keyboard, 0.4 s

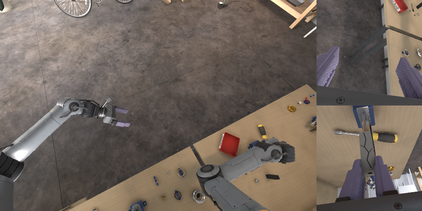R 660 776 92, 51 82 25, -43 0 90, 20. L -183 711 236, 80 59 0, 28 -38 -88, 94. Base. Camera 972, 0 92 40, 100 0 0

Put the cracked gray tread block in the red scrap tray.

R> a16 r27 w1 i12 e17 j7 x20
